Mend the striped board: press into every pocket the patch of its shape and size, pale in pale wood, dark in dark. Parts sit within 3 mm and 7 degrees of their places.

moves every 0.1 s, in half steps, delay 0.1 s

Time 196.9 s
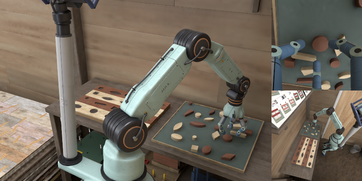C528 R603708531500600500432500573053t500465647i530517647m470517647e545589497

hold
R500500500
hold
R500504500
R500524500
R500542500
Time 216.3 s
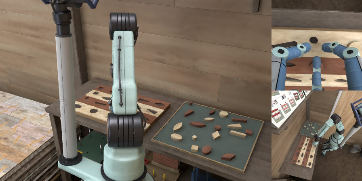C528 R480707567500600499450501587025t500479646i517510646m482510646e488575514

R602500461
R599500462501504498500m498501501
R599500462
R599500462499504498500
R599500462498504499500
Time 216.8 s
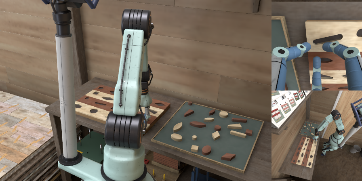C528 R508707556500600500453500588029t500478647i519511647m481511647e501572508

R599500462500504500500
R599500462501504498500
R600500460499504498500
R600500460499504498500
R601500463501504498500
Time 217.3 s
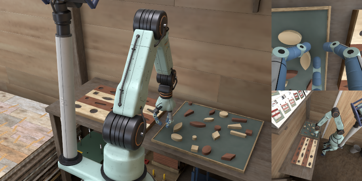C528 R534707545499600499456500590029t500478647i519511647m481511647e513572503

R602500461501504498500
R599500462498504499500
R595502463498504499500
R576504471499504498500
R553504479
